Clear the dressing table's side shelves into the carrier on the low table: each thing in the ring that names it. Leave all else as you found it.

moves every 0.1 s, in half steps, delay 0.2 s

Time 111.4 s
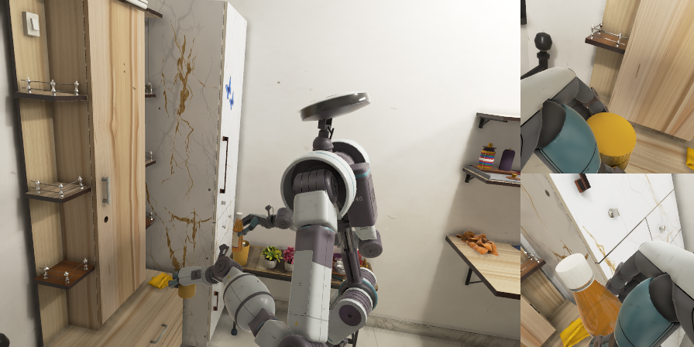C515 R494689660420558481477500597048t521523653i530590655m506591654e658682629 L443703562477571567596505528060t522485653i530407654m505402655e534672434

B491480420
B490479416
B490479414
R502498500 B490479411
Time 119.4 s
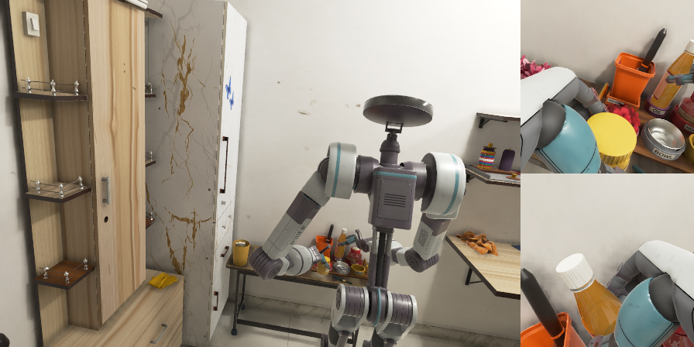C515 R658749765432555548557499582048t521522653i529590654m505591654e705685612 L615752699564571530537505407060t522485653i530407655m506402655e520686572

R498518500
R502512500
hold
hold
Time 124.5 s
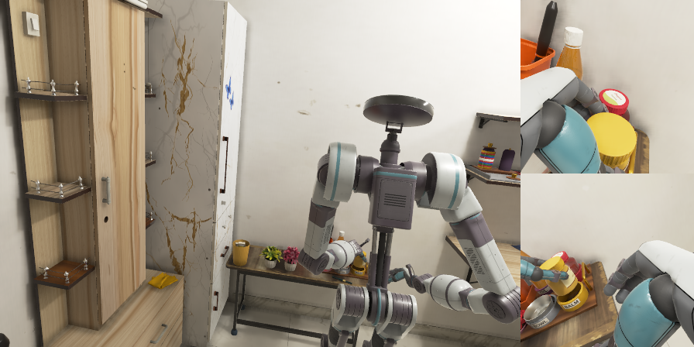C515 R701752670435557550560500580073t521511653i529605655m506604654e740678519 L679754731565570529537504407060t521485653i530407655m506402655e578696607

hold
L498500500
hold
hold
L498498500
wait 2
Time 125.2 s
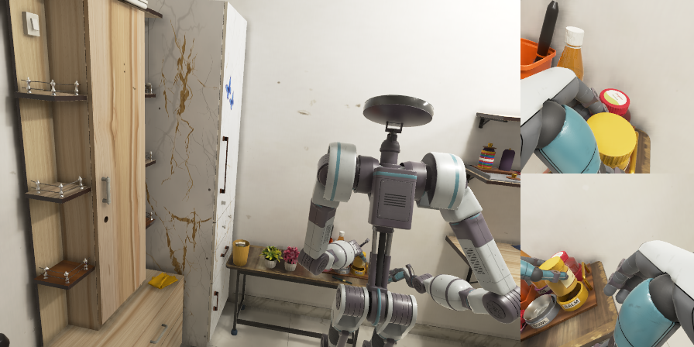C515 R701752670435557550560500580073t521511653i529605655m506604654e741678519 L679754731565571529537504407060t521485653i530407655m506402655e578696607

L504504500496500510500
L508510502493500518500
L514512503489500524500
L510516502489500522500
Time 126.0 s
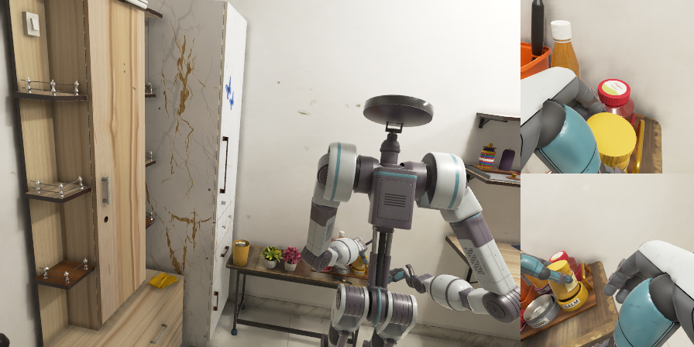C515 R701752670435557550560500580073t521511653i529605655m506604654e740678519 L681758731551582524537504407060t521485653i530407655m506402655e583694613

L500506500504500492500
L490510496505500484500
L484518493507500480500e479508477
L486520495509500480500e485508477
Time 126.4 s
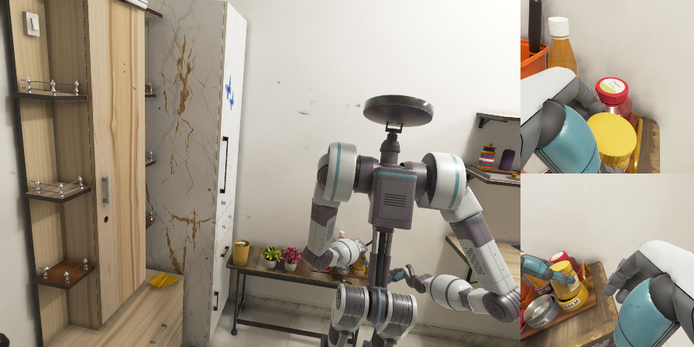C515 R701752670434557549560500580073t521511653i529605655m506604654e741678519 L681760731555579525537504407060t521485653i530407655m506402655e583695611

L488524496507500486500
R500500500 L494526496504500492500
L498522500502500496500
L500520498t503480498
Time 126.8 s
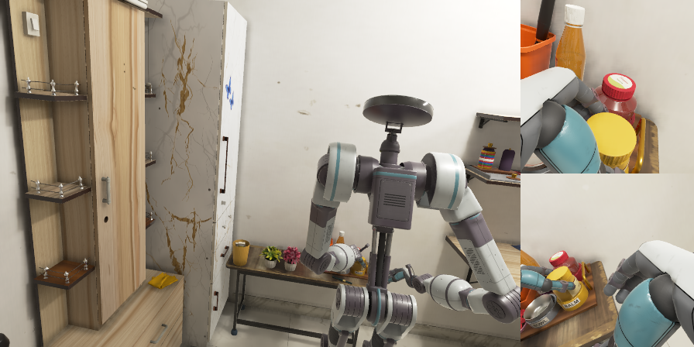C515 R701752670435557550560500580073t521511653i529605655m506604654e741678519 L679765731564572528537504407060t521485653i530407655m506402655e581696608

L498512500
hold
hold
hold
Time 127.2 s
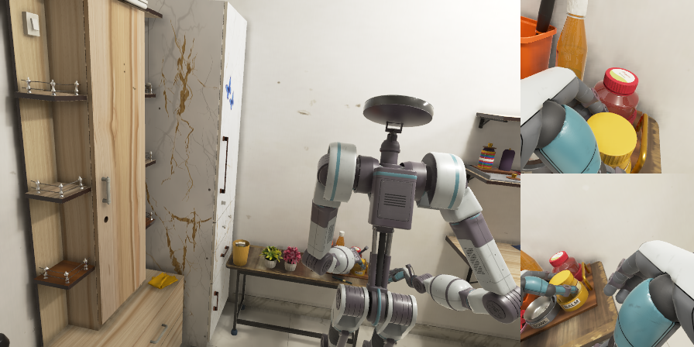C515 R701752670435557550560500580073t521511653i529605655m506604654e741678519 L679766731564571529537504407060t523485653i530407655m506402655e583696607

L500502500
R502488496 Lt500490499i500505499m500505499
R502468490 L500500500t499500500i500501500m500501500
R503448480 Lt500501500i500499500m500499500
R505434470
R509436462 Lt501500500i500499500m500499500
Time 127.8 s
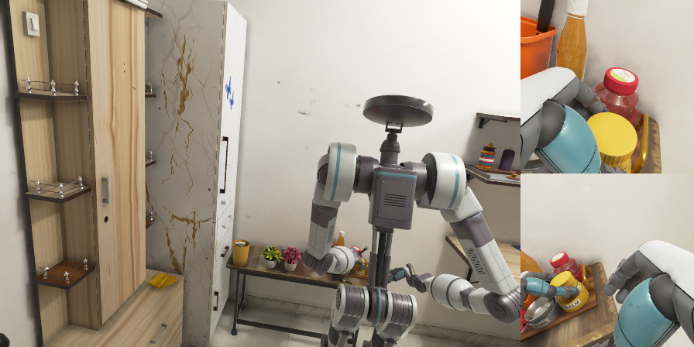C515 R701748669435557550560500580073t521511653i529605655m506604654e742676516 L679766731564571529537504407062t522487653i530406655m506402655e583696607

R510450458 Li500498500m500499500
R508468458 Lt500504500i500494500m500495500
R507478466 Lt499507500i500488500m500492500
R505486478 Lt499509500i500487500m500490500
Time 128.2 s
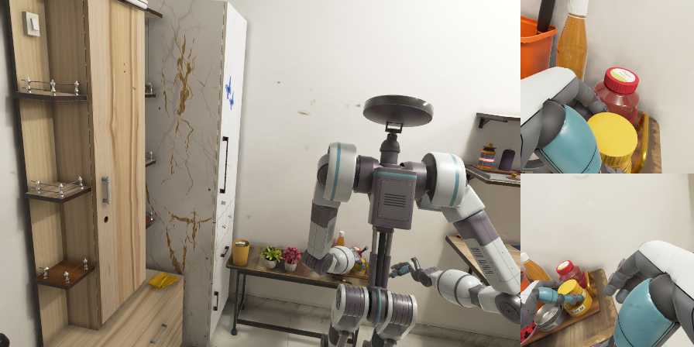C515 R703737661435557550560500580073t521511653i529605655m506604654e745669507 L679767730564571529537504407065t523488653i530404655m506400655e583696607

Lt499506500i500490500
R500500498 L500486500t499502500
R500500500 L500464500
L500442500
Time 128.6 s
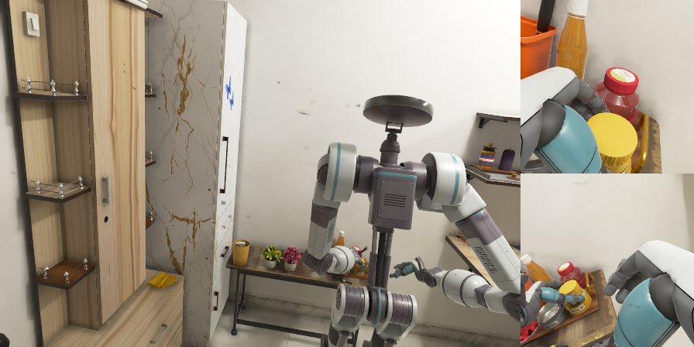C515 R704734657435557550560500580073t521511653i529605655m506604654e745667504 L679766731564571529537504407086t522496653i530389655m506390655e583696607

L500430498t500499500e466498505
L498424490e460500501
L489422478e454502492
L478426459e447506472
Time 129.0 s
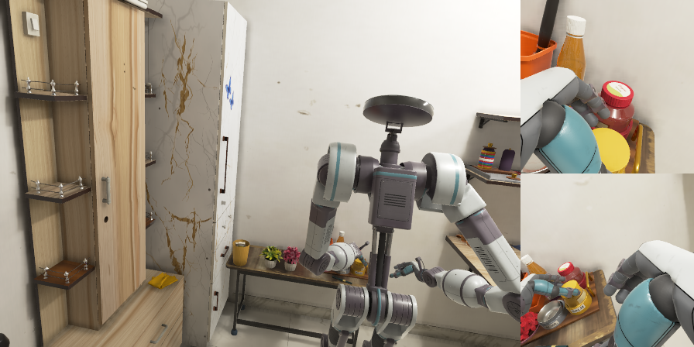C515 R704734657435557550560500580073t521511653i529605655m506604654e746667504 L679754730564571529537504407086t522496653i530389655m506389655e576696607

L468430439e438506456
L463436423e434506444
R500500500 L459436419e434504440
L459436421e438502442
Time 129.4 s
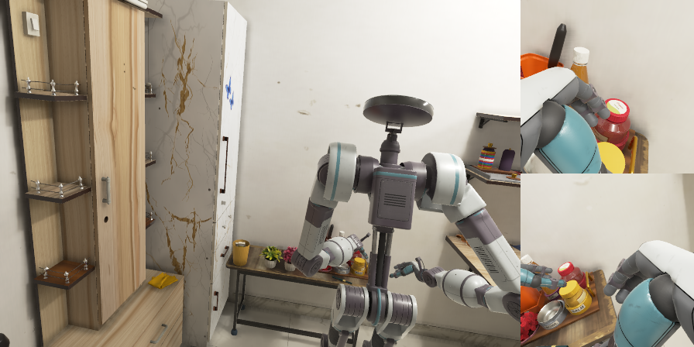C515 R704734657435557550560500580073t521511653i529605655m506604654e746667504 L674740721564572529538504407086t522495653i530389655m506389655e565697599

L461438423e440498444
L463444427e446496450
L468450437e454496458
L474462451e465496465
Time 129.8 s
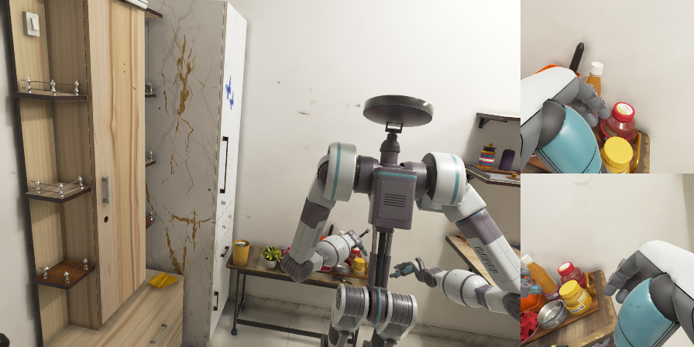C515 R704734657435557550560500580073t521511653i529605655m506604654e746667504 L665725704564571529538504407086t522495653i530389655m506389655e553697588

L481472465e475496475
L489482478e483496485
L496494488e492498492
Le498500500
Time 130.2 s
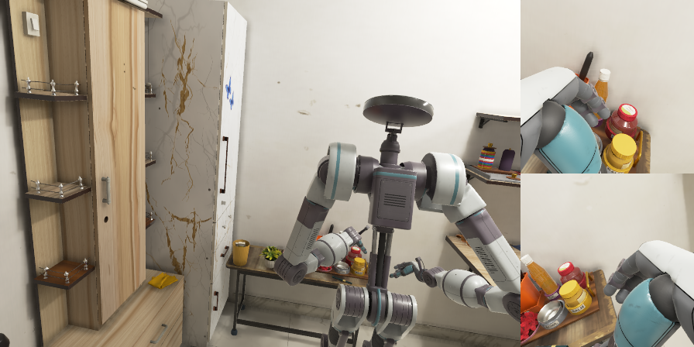C515 R704734657435557550560500580073t521511653i529605655m506604654e746667504 L661719696564571529537504407086t522495653i530389655m506389655e548697582

hold
hold
hold
hold
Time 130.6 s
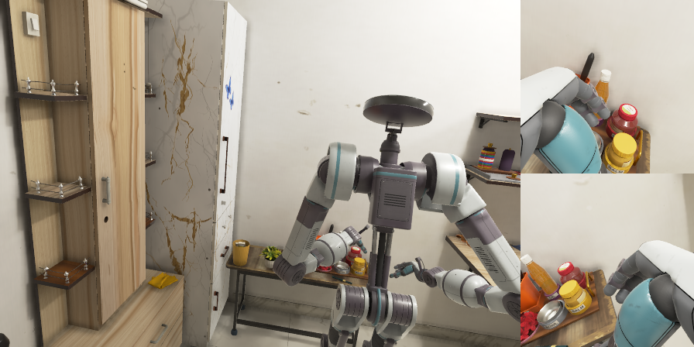C515 R704734657435557550560500580073t521511653i529605655m506604654e746667504 L661719695564571529537504407086t522495653i530389655m506389655e548697582

hold
hold
hold
hold
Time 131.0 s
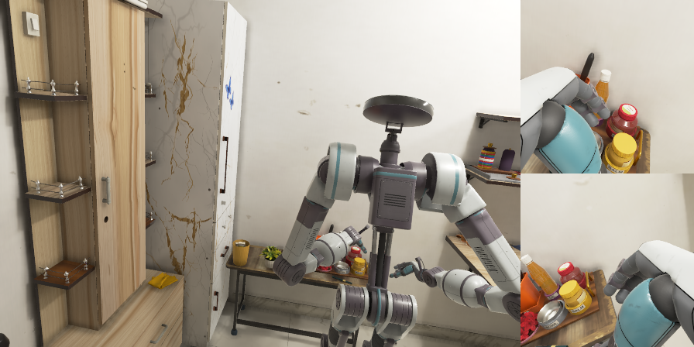C515 R704734657435557550560500580073t521511653i529605655m506604654e746667504 L661719695564571529537504407086t522495653i530389655m506389655e548697582

hold
hold
hold
hold
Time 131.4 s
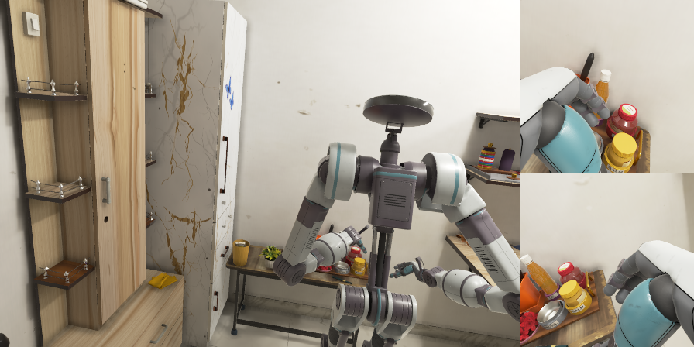C515 R704734657435557550560500580073t521511653i529605655m506604654e746667504 L661719695564571529537504407086t522495653i530389655m506389655e548697582

done
